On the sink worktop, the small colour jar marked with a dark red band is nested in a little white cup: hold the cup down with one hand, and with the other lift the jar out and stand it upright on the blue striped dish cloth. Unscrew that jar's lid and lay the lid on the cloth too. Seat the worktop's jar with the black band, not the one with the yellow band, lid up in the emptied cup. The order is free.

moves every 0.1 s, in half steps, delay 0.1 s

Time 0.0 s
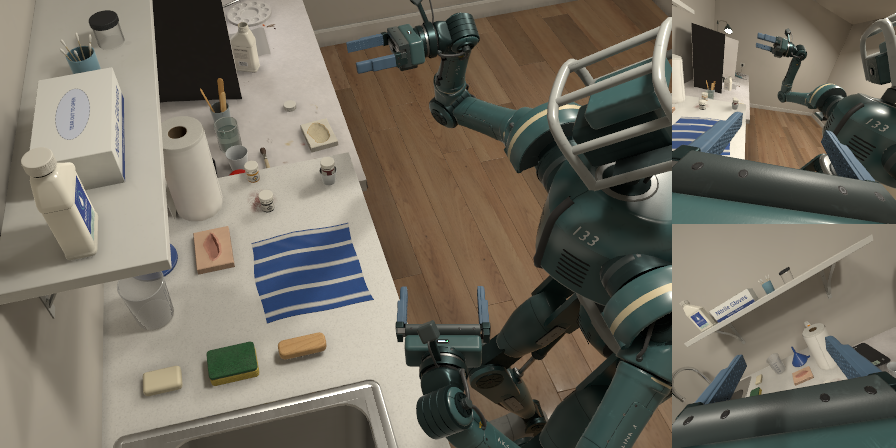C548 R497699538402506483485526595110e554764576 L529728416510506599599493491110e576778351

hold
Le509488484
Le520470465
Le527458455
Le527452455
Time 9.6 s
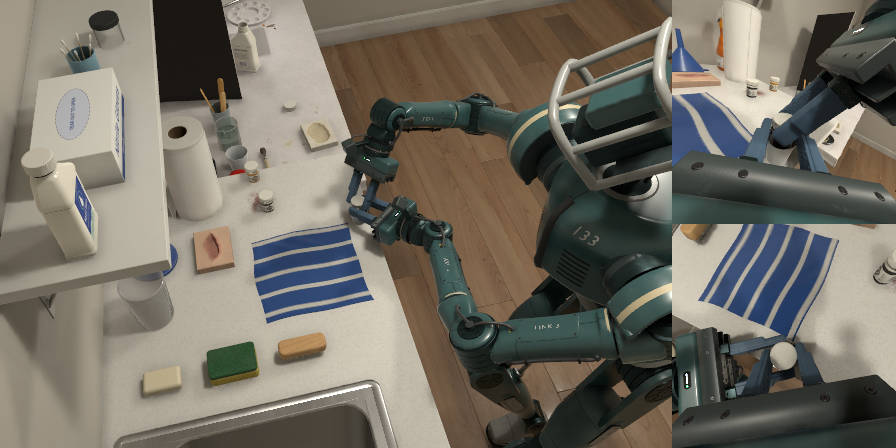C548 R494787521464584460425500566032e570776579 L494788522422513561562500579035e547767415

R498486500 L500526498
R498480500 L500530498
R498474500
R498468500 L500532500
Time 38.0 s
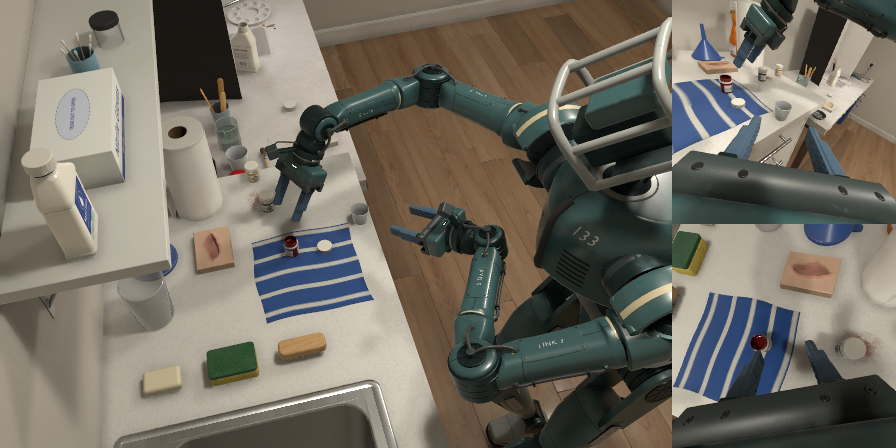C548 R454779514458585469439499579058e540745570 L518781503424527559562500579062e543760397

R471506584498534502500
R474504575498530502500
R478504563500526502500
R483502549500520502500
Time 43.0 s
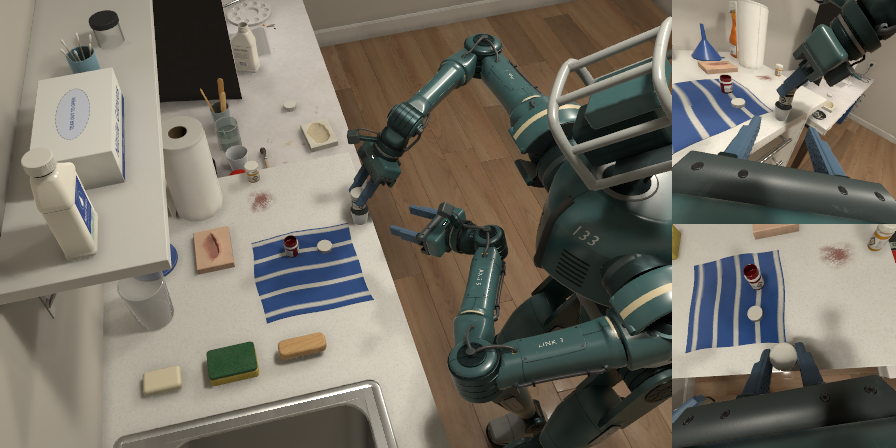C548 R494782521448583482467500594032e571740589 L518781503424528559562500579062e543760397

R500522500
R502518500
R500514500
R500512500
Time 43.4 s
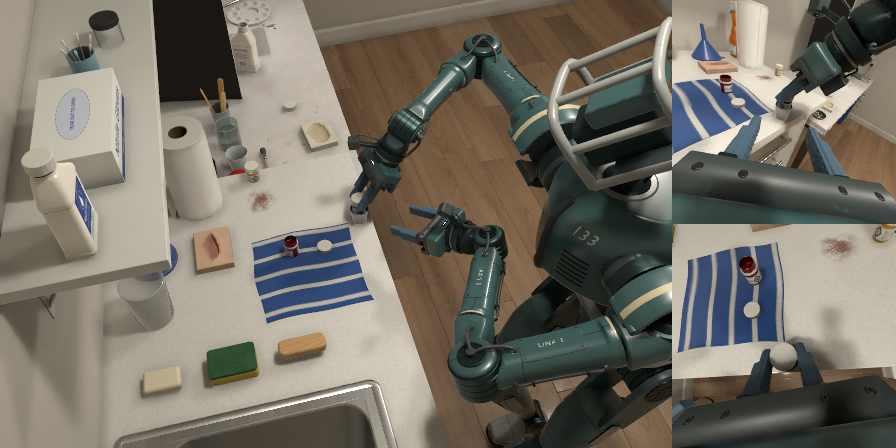C548 R494786521448583482467500594032e571740589 L518781503424528559562500579062e543760397

R500510500
R500508500
hold
hold
R495498510500502498500
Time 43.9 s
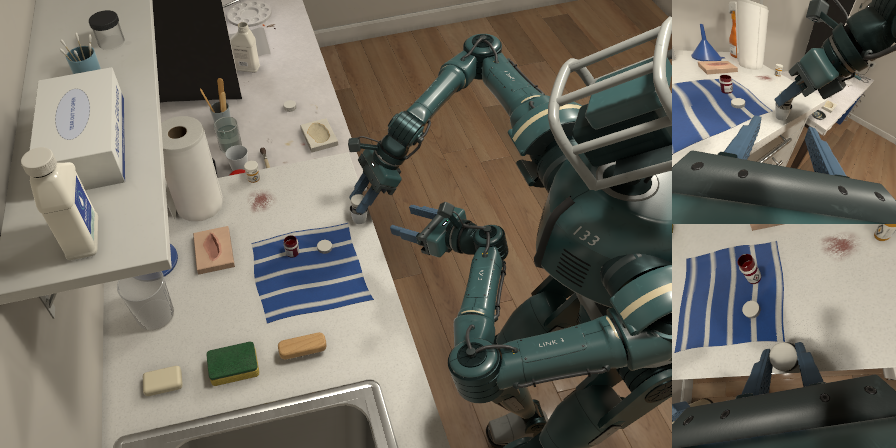C548 R494787521447583482467500594032e571740589 L519781503424527559562500579062e543760397

R489490523500504498500
R475490547500506500500 L500500500
R464494568500508500500
R459498578500508500500
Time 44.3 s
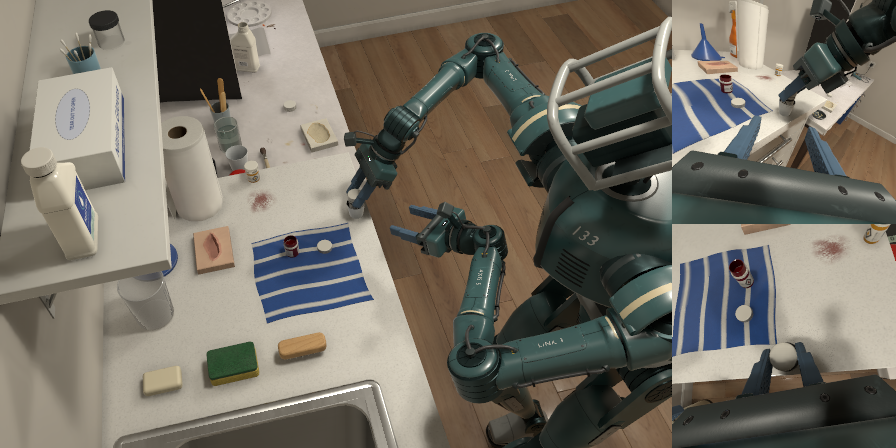C548 R491786527448584483470500595032e573740590 L518781503424528559562500579062e543760397

R457500582500508500500
R459500578500508502500
R462498572500508502500
R468498560502508500500
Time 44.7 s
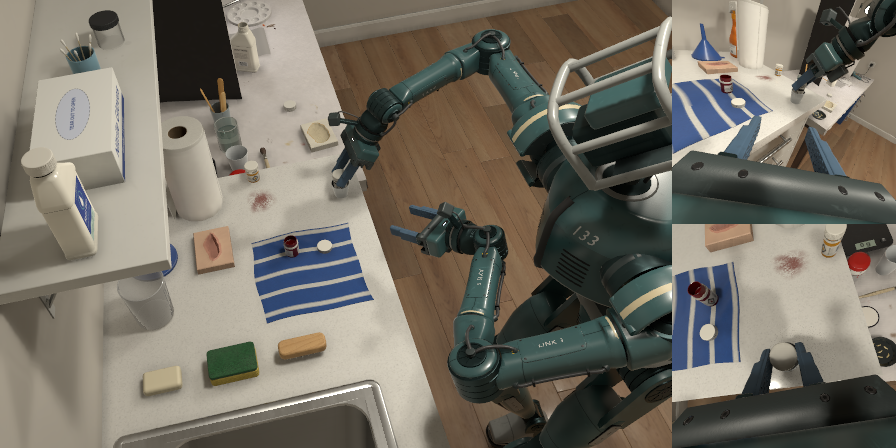C548 R482786544447583486475500597032e576738590 L519781503424528559562500579062e543760397

R475502549502506500500
R484508531500504500500
R493514514
R498510504
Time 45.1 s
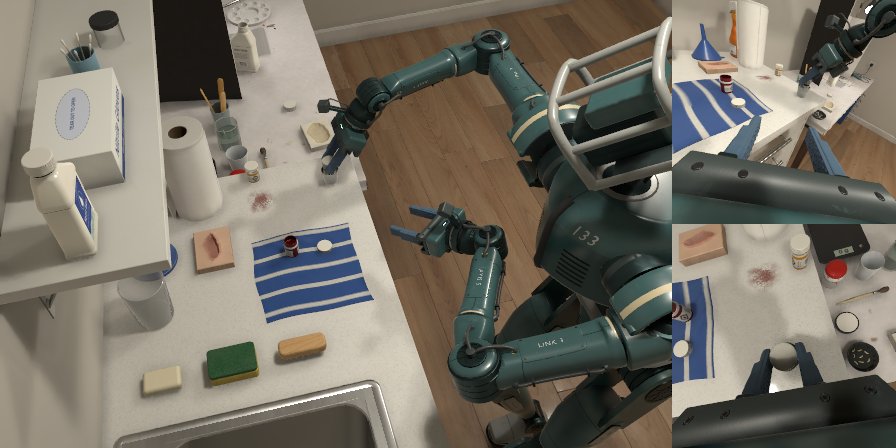C548 R477786555446583489480500598032e576739590 L518781503424528559562500579062e543760397

hold
hold
R500500500500500500500
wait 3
R500502500500500500534
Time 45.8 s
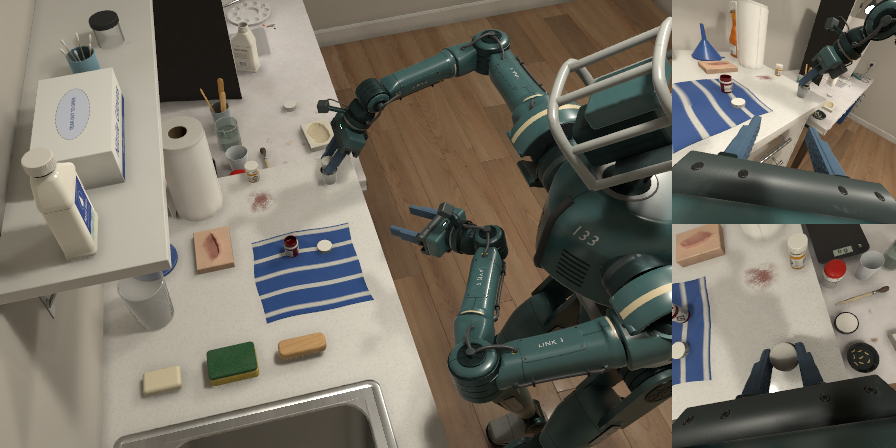C548 R477787555446583489480500598032e576739590 L519781503424528559562500579062e543760397

hold
R500500500
hold
hold
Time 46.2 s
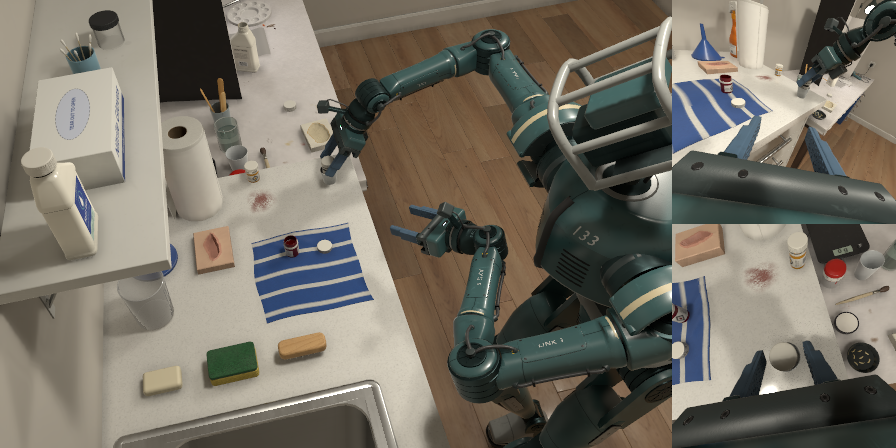C548 R477787555446583489480500598056e576739590 L519781503424528559562500579062e543760397

hold
hold
R510488503
R522472505
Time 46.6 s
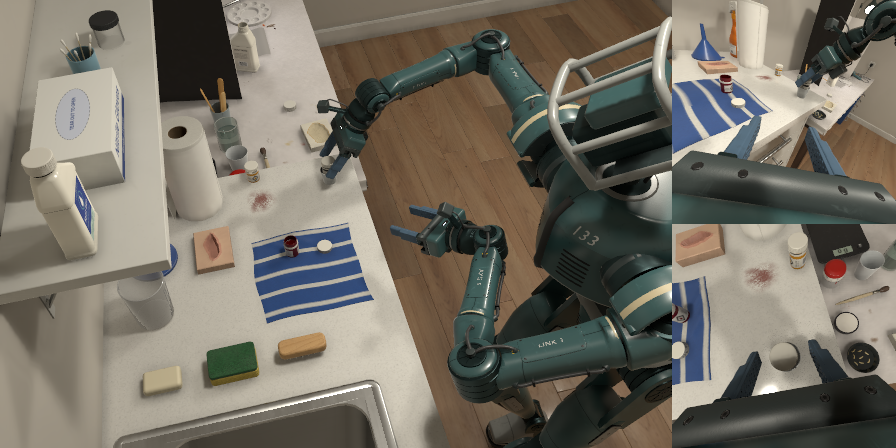C548 R477786555446583489480500598066e577738591 L518781503424528559562500579062e543760397

R530450506
R534434506
R534428508
R528430508
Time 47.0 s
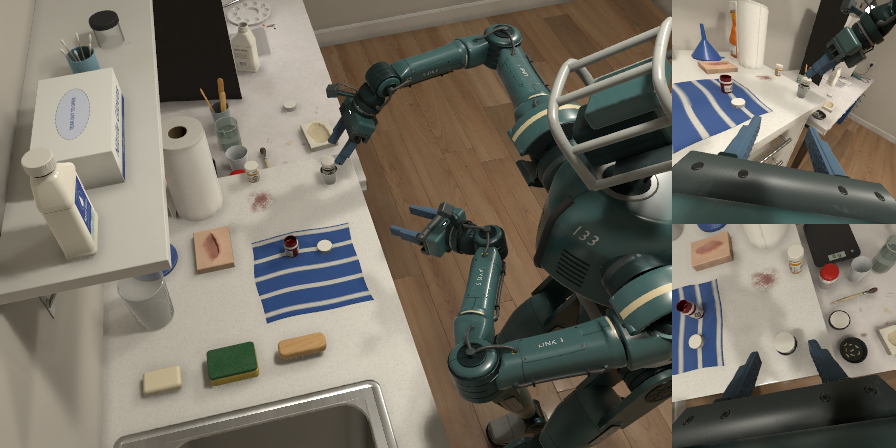C548 R483775556445583489480500598066e582736591 L518781503424527559562500579062e543760397

R522440503
R516450503
R510470503
hold
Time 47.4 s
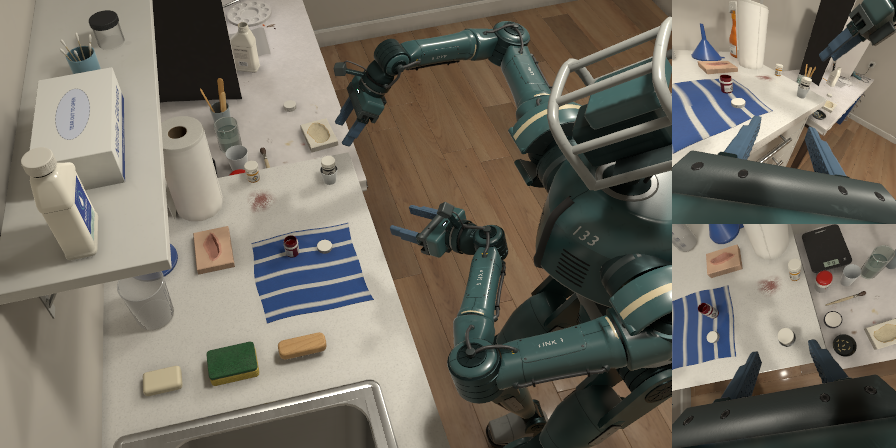C548 R488763557445583489480500598066e585735592 L518781503424528559562500579062e543760397

hold
R498500500
hold
hold
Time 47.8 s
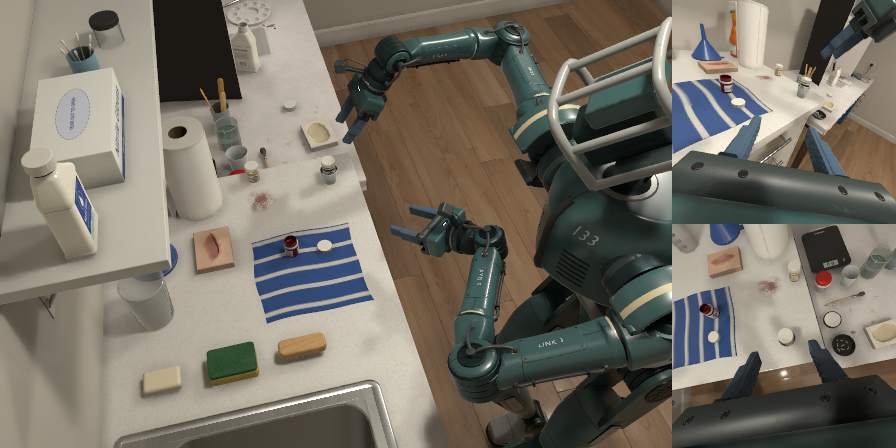C548 R488763557446583489480500598066e586735592 L519781503424528559562500579062e543760397

hold
hold
hold
hold
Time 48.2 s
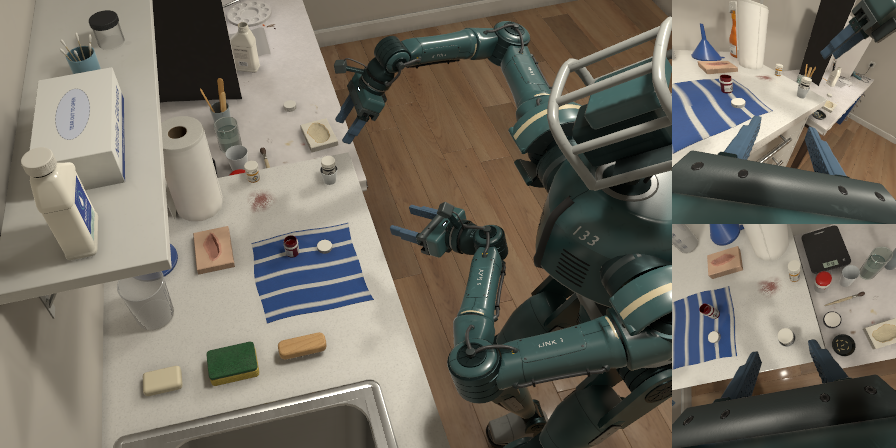C548 R488763557446583489480500598066e586735592 L519781503424528559562500579062e543760397

done
